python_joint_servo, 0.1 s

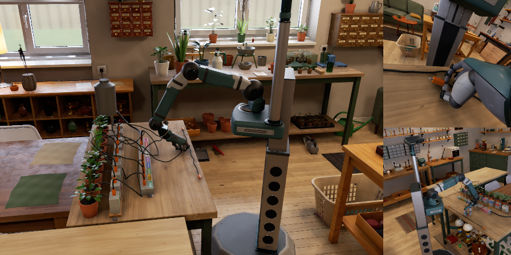R joints -12 67 86 71 -149, 431 45 -3, -13 -34 -93, -97 22 5, 0, tips 17 36 106, 22 52 108, 7 44 66. Torso joints 715. Base. Camera -10 1789 909, 20 -90 -39, -98 -22 1
arm.servo_j([-0.201, 1.165, 1.506, 1.248, -2.601])
arm.gripper.move(0.000)
arm.move_thumb(0.017, 0.036, 0.106)
arm.move_index(0.022, 0.052, 0.108)
arm.move_middle(0.007, 0.044, 0.066)
torso.move(0.715)
base.move(0.000, 0.000, 0.000)

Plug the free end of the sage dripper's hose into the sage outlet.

arm.servo_j([-0.203, 1.128, 1.545, 1.219, -2.587])
arm.move_thumb(0.018, 0.044, 0.102)
arm.move_index(0.021, 0.045, 0.103)
arm.move_middle(0.007, 0.044, 0.063)
